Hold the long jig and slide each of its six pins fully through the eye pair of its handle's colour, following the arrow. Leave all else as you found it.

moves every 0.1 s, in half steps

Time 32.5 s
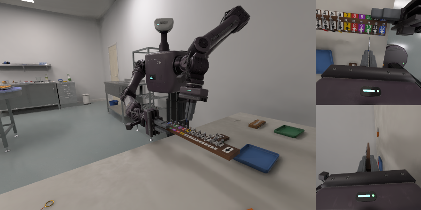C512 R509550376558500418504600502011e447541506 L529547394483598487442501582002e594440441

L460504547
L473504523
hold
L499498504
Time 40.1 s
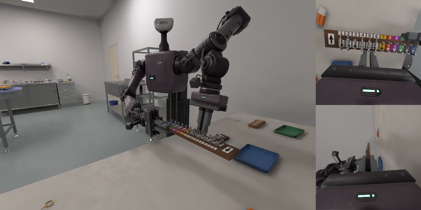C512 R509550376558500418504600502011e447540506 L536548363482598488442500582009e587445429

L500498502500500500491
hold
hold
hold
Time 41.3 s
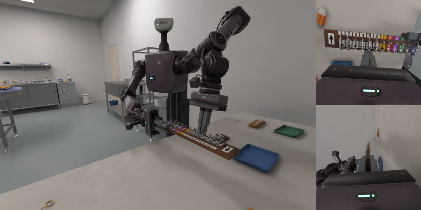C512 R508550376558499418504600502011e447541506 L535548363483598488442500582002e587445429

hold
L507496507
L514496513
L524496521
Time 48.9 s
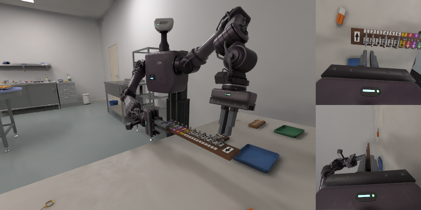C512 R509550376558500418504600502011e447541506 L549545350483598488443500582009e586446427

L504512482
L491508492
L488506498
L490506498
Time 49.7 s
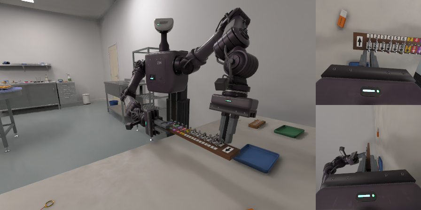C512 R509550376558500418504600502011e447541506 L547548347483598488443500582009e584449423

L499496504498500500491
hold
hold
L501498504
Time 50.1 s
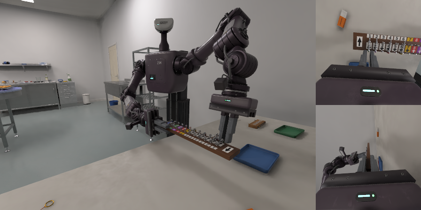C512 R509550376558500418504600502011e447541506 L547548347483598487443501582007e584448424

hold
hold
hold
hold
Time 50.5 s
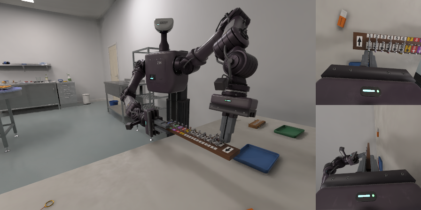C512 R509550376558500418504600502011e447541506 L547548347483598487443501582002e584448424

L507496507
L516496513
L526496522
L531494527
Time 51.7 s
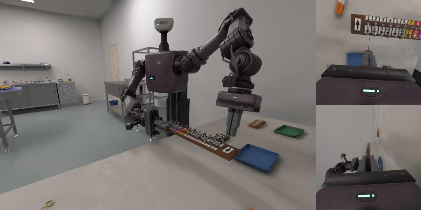C512 R509550375558500418504600502011e447541506 L555547356483598487442501581002e591446431

L462492568500500500500
L446496585
L439498590
L439500590
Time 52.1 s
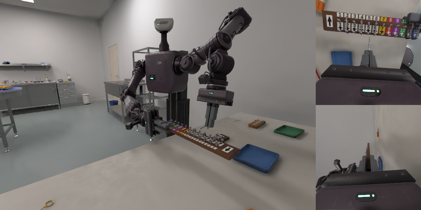C512 R508550376558500418504600502011e447541506 L543547374483598487442501582002e594443438

L441500590
L444500585
L453502560
L465504534
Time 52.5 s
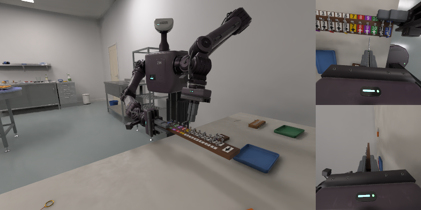C512 R509550376558499418504600502011e447540506 L531547389483598487442501582002e595442440

L481504514
L494500507
hold
hold
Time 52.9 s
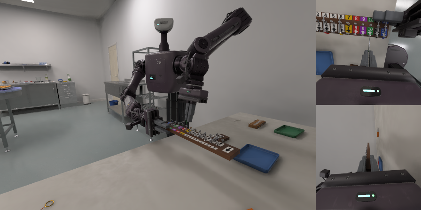C512 R509550376558500418504600502011e447540506 L530548390483598487442501582002e595443439

L500498502497500505500
L498498500496500507500
L496498499497500505500
L496498499
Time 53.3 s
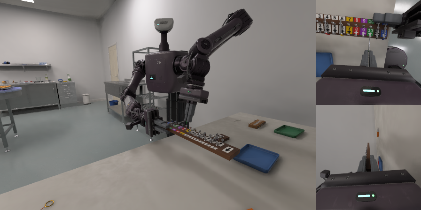C512 R509550376558500418504600502011e447541506 L529548389479597485442500582002e597444440

L496498499
L496498501
L496498501
L496498499
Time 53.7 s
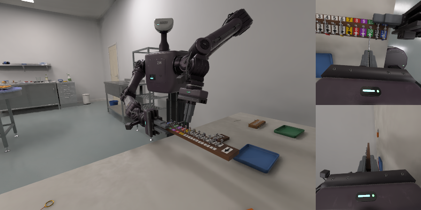C512 R508550376557500418504600503011e447541506 L528548389480597486442500582002e596444439

L496498499
hold
hold
L502496502
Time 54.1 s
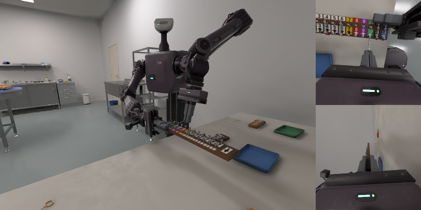C512 R508550375557500418504600503011e447541506 L528548388480597486442500582002e596444439

L505496505
L507496507
L507498507
hold
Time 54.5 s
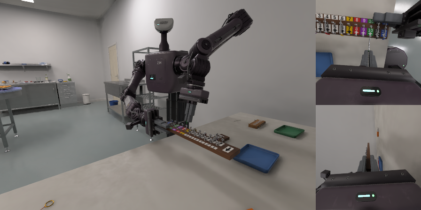C512 R509550376558500419504600502011e447541506 L530548389479597485442500582002e597444440

L501498504
hold
hold
hold
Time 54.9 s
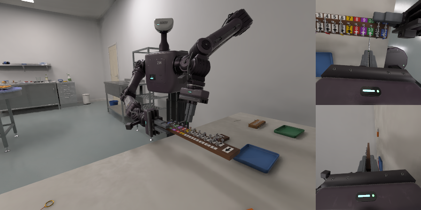C512 R509550376558500418504600502011e447540506 L530548389479597485442500582002e597444440

L501498504503500496500
L499498504503498495500
L498498502
L496498499500500498500
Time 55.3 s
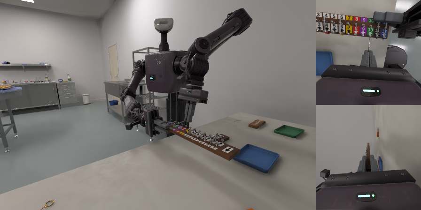C512 R508550376558500418504600502011e447540506 L529548389482597487442500581002e596444439

L496498499
hold
L496498501
L496496499
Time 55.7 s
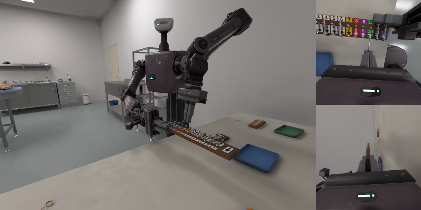C512 R509550376558500418504600502011e447541506 L528548389482598487442500581002e595444437

L498498500
hold
L499498504
hold
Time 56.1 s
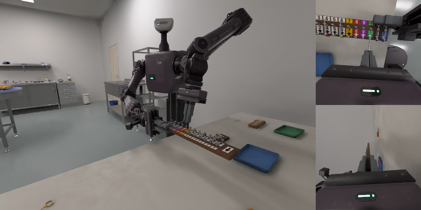C512 R509550376558500418504600502011e447541506 L528548388482598487442500581002e595444437

hold
L492498498e490498490
L485500493500498500500
L482500490
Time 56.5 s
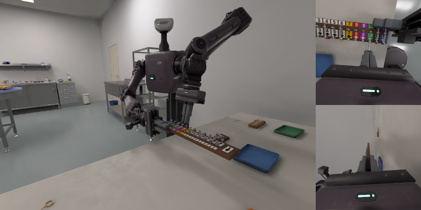C512 R509550376558500418504600502011e447540506 L526548387483598487441500581002e593444435

L482498490500498502500
L487498495
L494498499
L496498499498500500500
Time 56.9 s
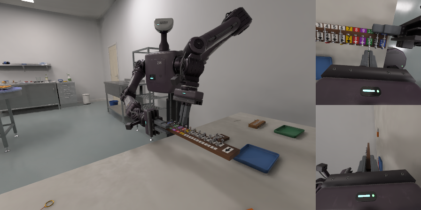C512 R508550376558500418504600502011e447541506 L523548385482598487440500580002e591445433

L494498499
hold
hold
hold
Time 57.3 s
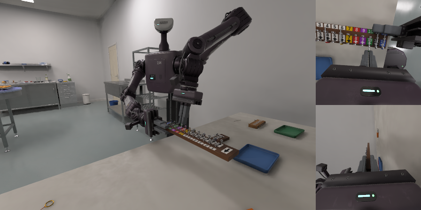C512 R508550375557500418504600503011e447541506 L523548385483598487440500580002e591445432

L501496504
L507496507
L509496508
L509498508
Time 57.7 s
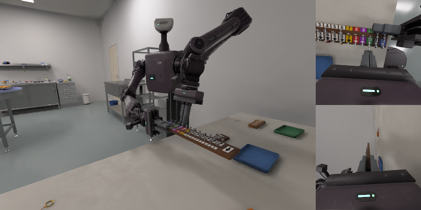C512 R509550376558499419504600502011e447541506 L524548386482597486440500580002e592445434

L507498507
hold
hold
hold
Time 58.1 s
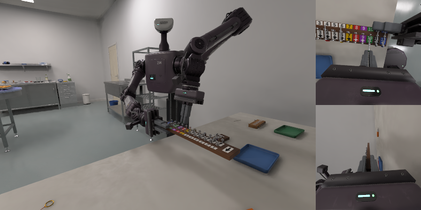C512 R509550376558500418504600502011e447540506 L525548386482597486440500580002e592444434

L498498502
L494498499
L495498497
L496498499
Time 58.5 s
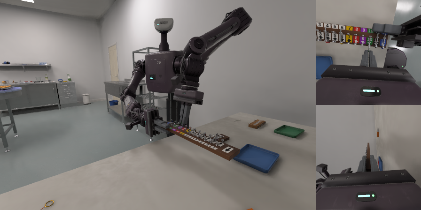C512 R508550376558500418504600502011e447540506 L524548385482597486440500580002e592445433

L496498499
L494498499
hold
hold
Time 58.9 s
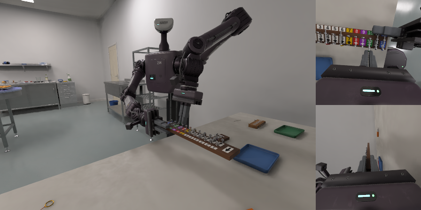C512 R509550376558500418504600502011e447541506 L523548385482597486440500580002e591445432

hold
L496498501
L492498498
L491498496
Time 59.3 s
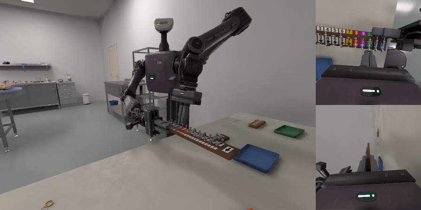C512 R509550376558500418504600502011e447541506 L522548384482597486440500580002e590445431

L493498496
L496498501
hold
hold
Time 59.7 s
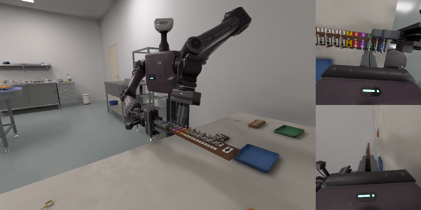C512 R508550376558500418504600502011e447541506 L521548383482597486440500580002e590445431

L500498502500500500510
L500498502500500500507
hold
hold
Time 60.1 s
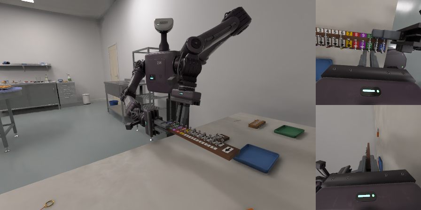C512 R509550376558500418504600502011e447541506 L521548383482598487440500580010e589445430

hold
hold
L503492505
L510480510
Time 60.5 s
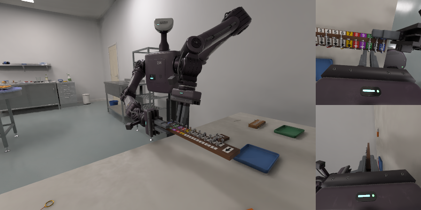C512 R509550376558500419504600502011e447541506 L521547384482597487440500580009e590445431

L521474506
L532476492500504498500
L543484470
L548494444
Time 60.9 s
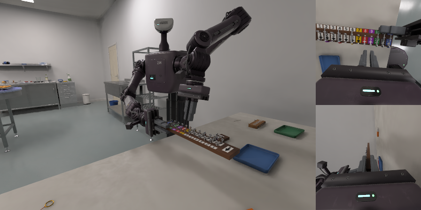C512 R509550376558500418504600502011e447541506 L529543379483598487442500581009e592443435

L553498429500502500500
L554500423
L554498425500500500500
L551498429
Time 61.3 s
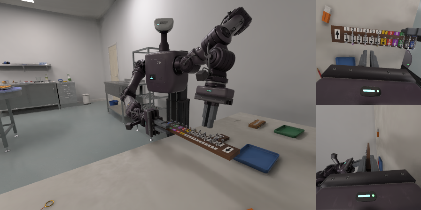C512 R509550376558500418504600502011e447540506 L541543362482598488442500582009e591445432

L543504439
L527512457
L511514474
L498510487
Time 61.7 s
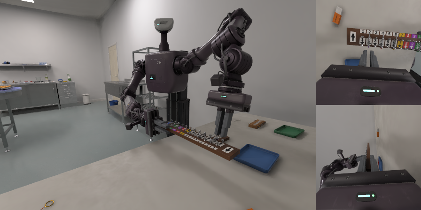C512 R509550376558500418504600502011e447541506 L546547352483598488442500582009e588447427

L491508496
L490506498
L492504498
hold
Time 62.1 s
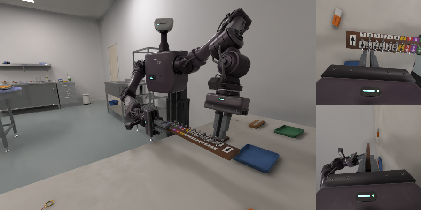C512 R508550376558500418504600502011e447541506 L545548351483598488442500582009e587449425

hold
hold
L499498504500500500491
hold
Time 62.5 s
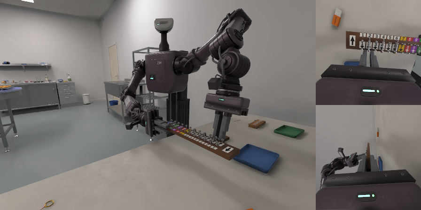C512 R509550376558500418504600502011e447541506 L544548351483598488442500582009e586449425

hold
L502496502
hold
hold
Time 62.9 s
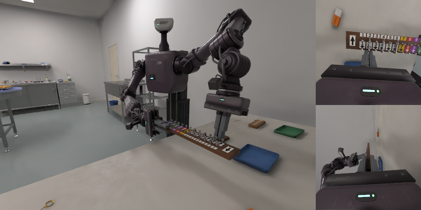C512 R509550376558499418504600502011e447541506 L545548351483598488442500582002e586449425

hold
hold
L506496509
L515496515
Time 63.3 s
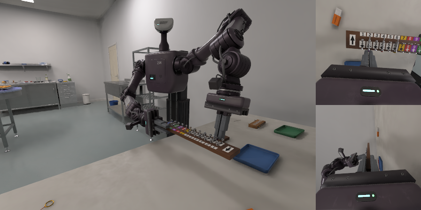C512 R509550376558499419504600502011e447541506 L545548352483598488442500582002e587449425

L526496522
L532496525
L534496525
L530496524
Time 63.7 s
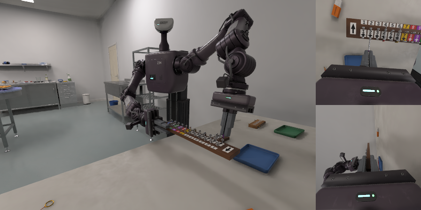C512 R509550376558500419504600502011e447541506 L551548356483598488442500582002e591447430

L517496516
L507498507
hold
hold
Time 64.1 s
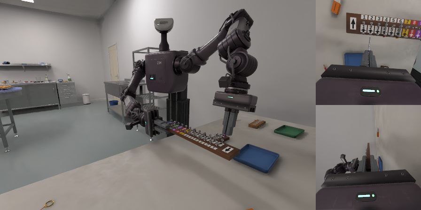C512 R508550376558500418504600502011e447541506 L554548357483598488442500582002e592447432

L493494517500500500507
L485490536
L471492553
L458496567498498500500
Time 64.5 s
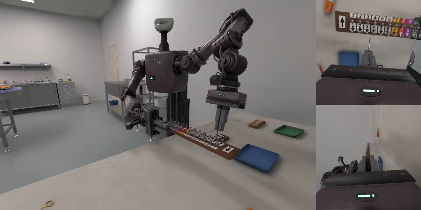C512 R509550376558500418504600502011e447541506 L549547366483598488442500581002e594445435

L452498574
L450500576500498500500
L452500574
L456500565500498500500e497494504
